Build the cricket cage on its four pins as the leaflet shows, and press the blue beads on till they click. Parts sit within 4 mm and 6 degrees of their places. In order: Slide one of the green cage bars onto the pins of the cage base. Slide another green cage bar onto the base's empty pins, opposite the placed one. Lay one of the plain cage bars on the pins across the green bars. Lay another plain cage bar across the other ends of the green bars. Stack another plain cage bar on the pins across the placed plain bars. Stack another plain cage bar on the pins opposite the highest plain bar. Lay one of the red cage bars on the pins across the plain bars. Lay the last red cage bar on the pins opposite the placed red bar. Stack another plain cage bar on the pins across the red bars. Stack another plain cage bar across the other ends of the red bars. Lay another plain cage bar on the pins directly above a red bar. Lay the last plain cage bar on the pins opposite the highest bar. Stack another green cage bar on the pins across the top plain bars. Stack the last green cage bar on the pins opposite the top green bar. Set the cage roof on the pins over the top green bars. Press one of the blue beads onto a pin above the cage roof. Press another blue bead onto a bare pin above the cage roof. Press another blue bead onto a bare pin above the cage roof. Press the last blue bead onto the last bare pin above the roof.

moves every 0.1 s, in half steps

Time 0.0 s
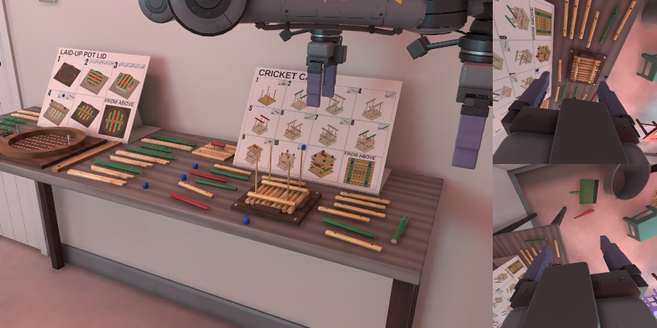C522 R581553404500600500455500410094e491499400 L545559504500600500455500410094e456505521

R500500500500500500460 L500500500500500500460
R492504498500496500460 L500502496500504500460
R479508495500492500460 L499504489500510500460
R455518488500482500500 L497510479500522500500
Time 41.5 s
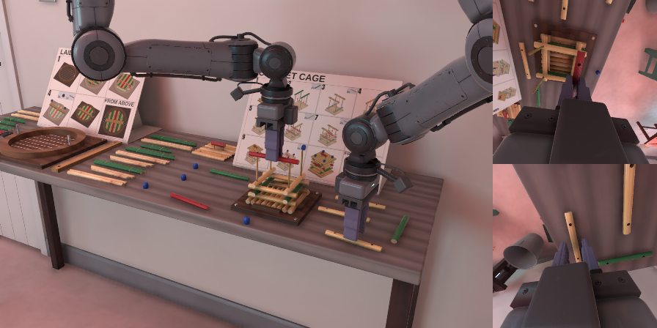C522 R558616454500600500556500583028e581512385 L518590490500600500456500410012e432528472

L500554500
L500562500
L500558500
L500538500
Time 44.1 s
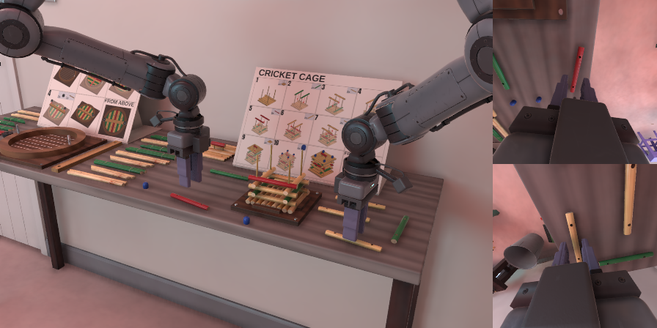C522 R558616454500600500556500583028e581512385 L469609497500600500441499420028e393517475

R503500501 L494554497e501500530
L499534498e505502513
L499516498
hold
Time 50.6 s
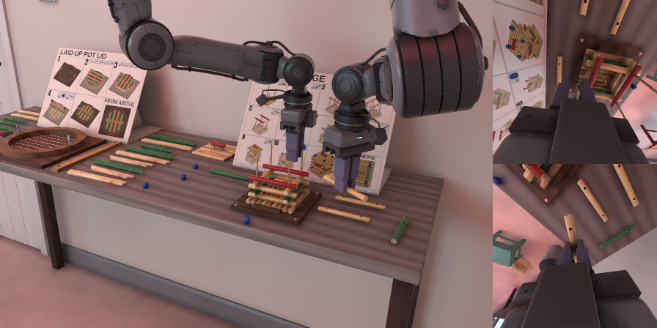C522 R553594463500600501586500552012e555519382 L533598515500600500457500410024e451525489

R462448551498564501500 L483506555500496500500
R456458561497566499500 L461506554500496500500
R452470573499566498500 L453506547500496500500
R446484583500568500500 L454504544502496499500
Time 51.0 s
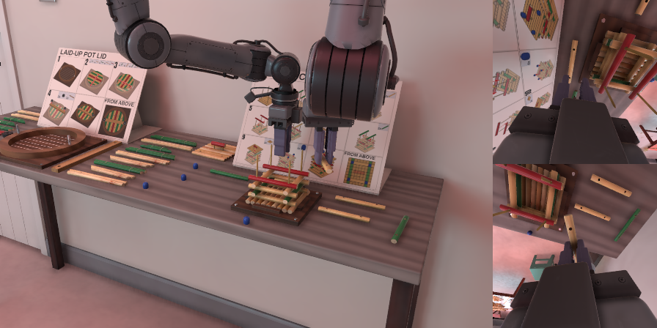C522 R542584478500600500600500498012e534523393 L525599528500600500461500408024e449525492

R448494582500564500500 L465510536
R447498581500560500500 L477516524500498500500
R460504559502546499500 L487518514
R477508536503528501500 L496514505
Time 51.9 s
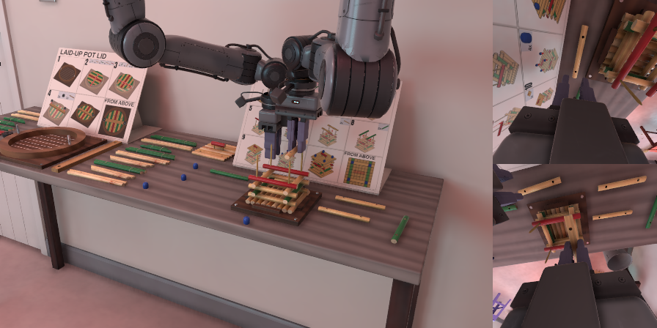C522 R531585495500600500590500456012e540527408 L520603533500600500462500408024e445525495

R500504500
R499508498
R499512498500502500500
R500520500 L500500500
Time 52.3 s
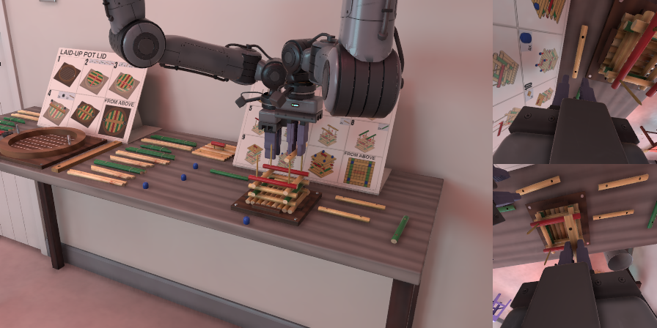C522 R531587494500600500589500455012e541527408 L520603533500600500462500408024e445525495

R500532500
R500542500
R500548500
R500550500
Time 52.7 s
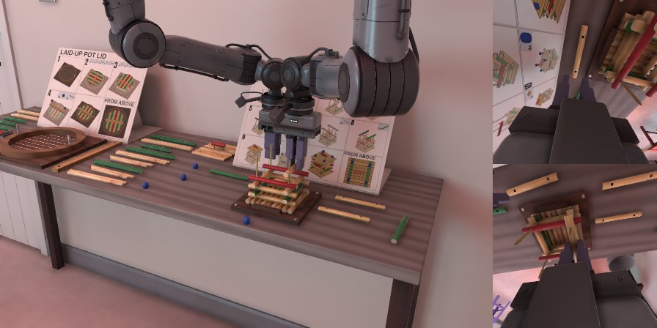C522 R531597495500600500589500455012e548527409 L520603533500600500462500408024e445525495

R501536502
R500518500500500500512
R500506500
hold
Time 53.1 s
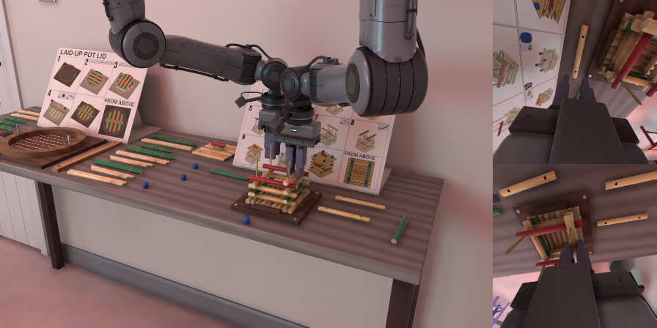C522 R531601495500600499589500455012e551527411 L520603533500600500462500408024e445525495

hold
hold
hold
R499488498 L500496500
R503474496500502500504 L500490500500500500504
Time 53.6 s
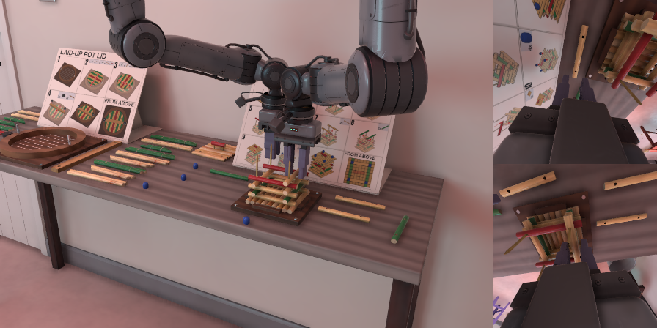C522 R532600495500600500589500455024e550527410 L520603533500600500462500408024e445525494

R514460488501516502500 L505486497
R527450475500534500500 L510488494
R541452463499550498500 L519510489
R548464464500560500500 L525536488
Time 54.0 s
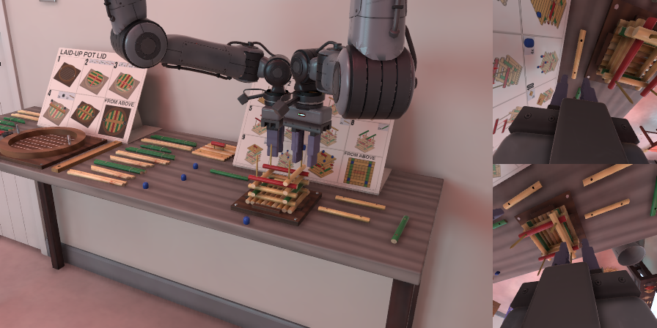C522 R537590490500600500576500435028e544526402 L522602531500600500462500408028e447525494

R553484477500562500500 L527546487
R556506494499562498500 L524546489
R556530510499562498500 L517542493
R557546520500562500500 L510534497
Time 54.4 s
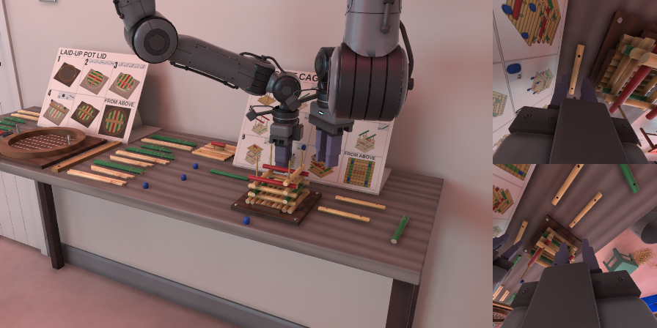C522 R549591487500600500537500407028e541526399 L527612529500600500462500408028e452523499

R559552527502562499500 L503522498
R559552527502562499500 L499514498
R559552527500562500500e517506543 L500506500
R557554528499562498500e518506548
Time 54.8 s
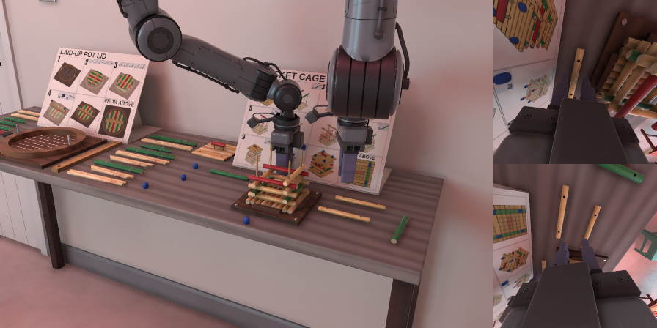C522 R562603493499600500490500400028e543527407 L528616529500600500462500408028e454522499

R556554526499558498500e510504547
R544552521502552499500e506504543
R527542512502532499500
R511530503
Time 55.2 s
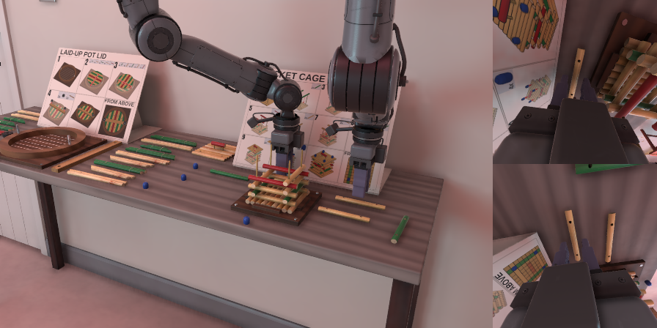C522 R571613498500600500456500410028e545528417 L528616529500600500462500408028e454522499

R503516501
hold
hold
hold
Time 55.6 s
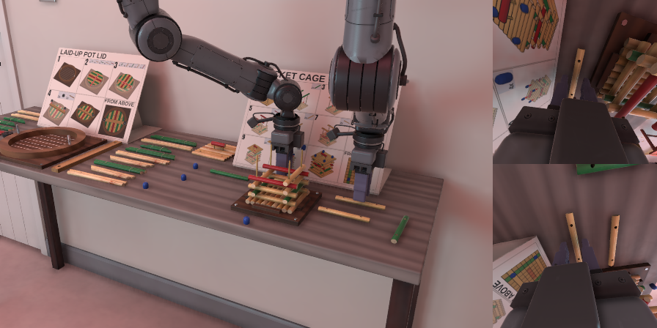C522 R572616498500600500455500411028e546528418 L528616529500600500462500408028e454522499

L500512500
L500522500
L500520500
L499514498
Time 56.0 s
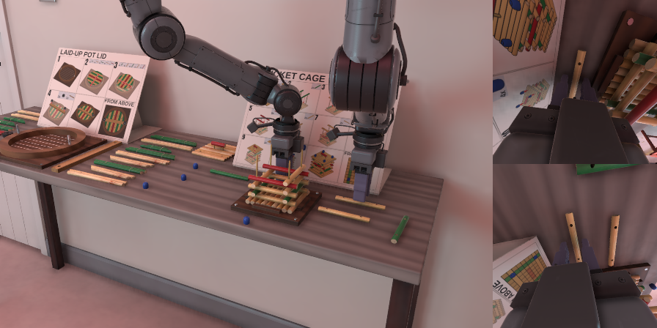C522 R572616498500600500455500411028e546528418 L528620529500600500462500408028e456521500

L499508498
hold
L501500502
L501500502500498500472
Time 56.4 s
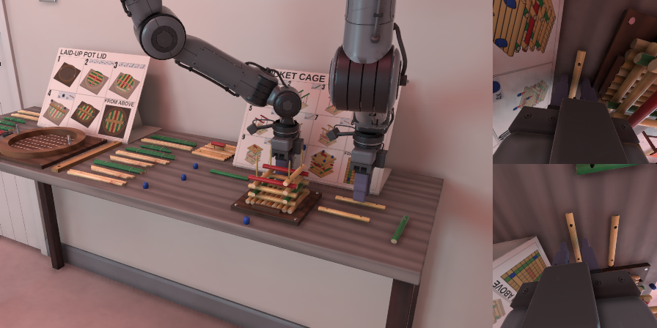C522 R572616498500600500455500411028e546528418 L528620529500600500462500408028e456521500

L500500500
hold
hold
hold
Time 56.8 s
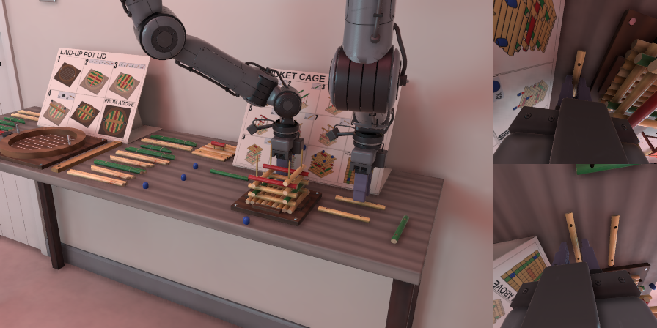C522 R572616498500600500455500411028e546528418 L528620529500600500462500407012e456521500

hold
hold
hold
L500486500
L500468500500498500500
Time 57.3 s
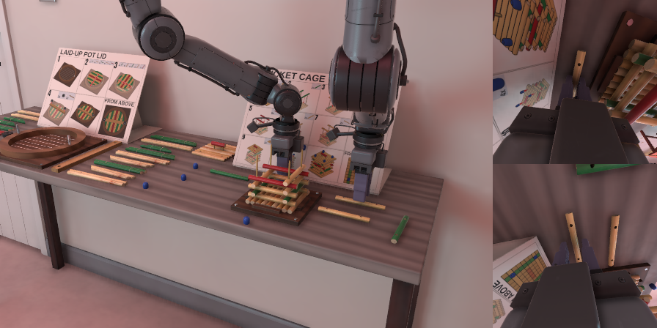C522 R572616498500600500455500411028e546528418 L528618529500600500463500407012e455521500

L499446498500486500500
L499426498500468500500
L496416497500450500500
L496414497500438500500
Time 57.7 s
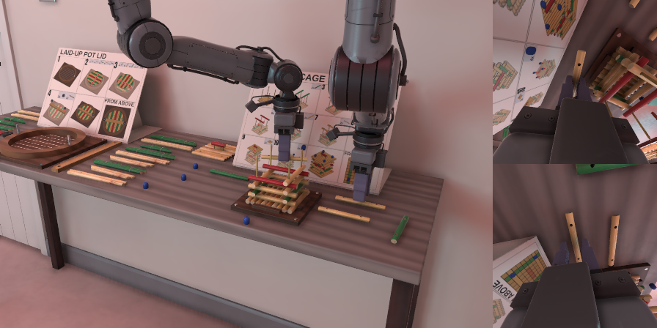C522 R572616498500600500455500411028e546528418 L527601529501600500490500400012e450525493

L495414496499434503500
L495416491499432503500
R500500500 L489434476500432500500
L477458460500432500500
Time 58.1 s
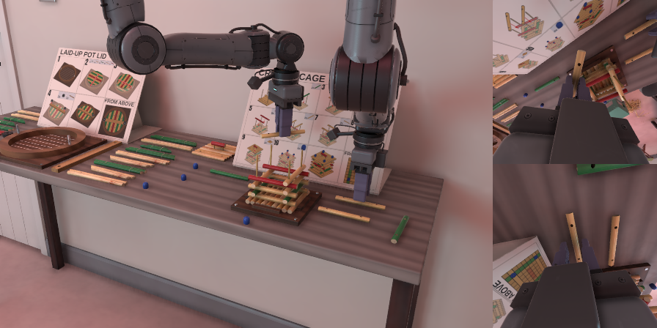C522 R572616498500600500455500411028e546528418 L525585525501600500541500409012e447527482

L467480441498432501500
L462496428498434501500
L460502421500434500500
L462502428500438500500
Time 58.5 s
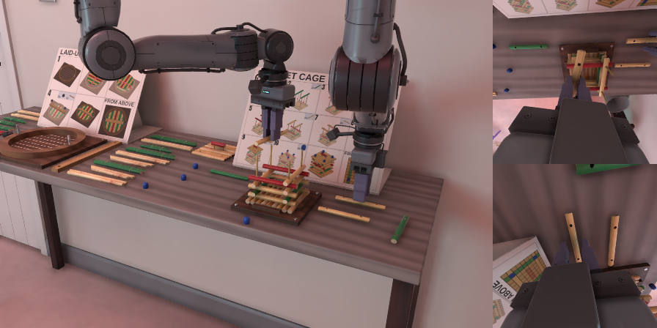C522 R572616498500600500455500411028e546528418 L517584509500600500580500440012e435528474

L472506447500456500500
L484508468498474501500
L495504487498488501500
hold
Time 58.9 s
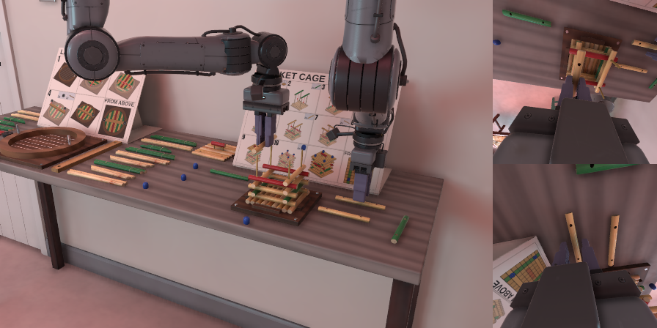C522 R572616498500600500455500411028e546528418 L514585503500600500590500456012e428528472

hold
R498512501 L498504501
R498522501 L498510501
R498520501 L498518501
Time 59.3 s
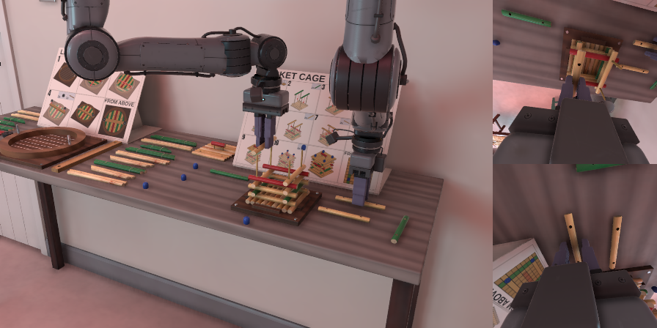C522 R572619498500600500455500411028e546528419 L513586503500600500590500455012e428528472

R500514500500500500472 L500524500
R500508500 L500534500
L500544500
L500550500
